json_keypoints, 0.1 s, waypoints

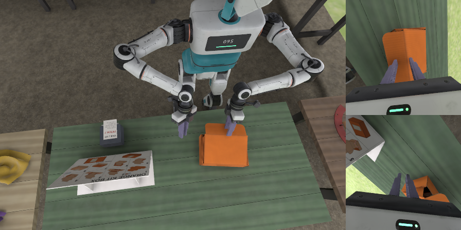R 514 -246 147, 47 -6 -88, -53 78 -34, 16. L 516 -1 146, 44 -5 -90, 89 -11 44, 42. Base. Camera 739 -333 1053, -35 5 -94, 10 99 1
{"right": {"points": [457.4, -239.0, 252.4, 523.7, -260.4, 153.0, 504.5, -231.9, 140.8]}, "left": {"points": [464.1, 4.7, 253.9, 543.8, -4.9, 159.6, 488.7, 2.0, 132.5]}, "base": [0.0, 0.0, 0.000]}

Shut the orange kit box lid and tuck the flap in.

{"right": {"points": [468.1, -260.0, 258.6, 539.0, -279.7, 162.1, 516.4, -255.2, 147.4]}, "left": {"points": [419.5, 10.3, 214.6, 516.5, -1.7, 138.4, 467.7, 4.5, 100.6]}, "base": [-0.1, 0.0, 0.000]}
